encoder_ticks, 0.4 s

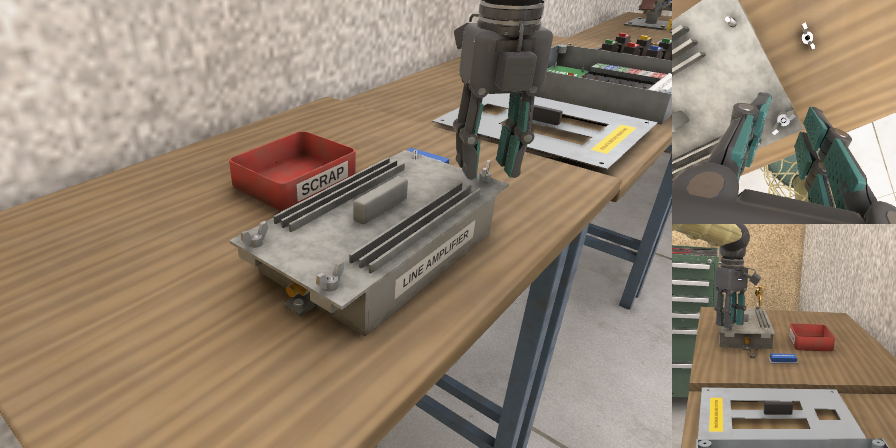R joints 154 54 32 119 -61 -77 99, 604 -333 92, 0 0 -100, -83 -56 0, 38. Torso joints 453. Camera 466 253 352, 44 -73 -52, -86 -51 -1
3805,2661,2416,3398,1358,1177,3172,38,453

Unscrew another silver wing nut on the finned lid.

3824,2638,2380,3398,1375,1204,3394,0,454
